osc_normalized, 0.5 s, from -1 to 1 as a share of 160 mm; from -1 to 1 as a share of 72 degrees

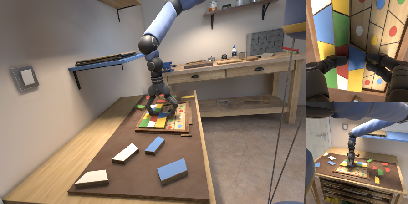R 632 -356 41, 0 0 -100, -95 30 0, 48, tips 0 -36 159, 15 35 160, -15 35 160. Base. Camera 718 419 388, -6 -94 -32, -98 11 -16

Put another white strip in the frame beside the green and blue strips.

[0.019, 0.025, 0.094, 0.001, 0.000, -0.014, 0.34, 0.000, 0.006, 0.000, 0.000, 0.000, 0.000, 0.000, 0.000, 0.000, 0.000, 0.000, 0.000]
